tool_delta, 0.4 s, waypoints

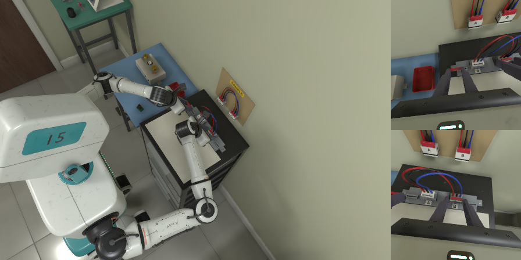R 158 1084 495, 47 82 32, 56 0 -83, 46. L 51 1068 630, 47 82 32, 56 0 -83, 33. Base. Camera 1128, 8 90 42, 100 -8 0

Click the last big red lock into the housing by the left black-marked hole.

R488513461504501495543 L500520500500500500491 B500500500
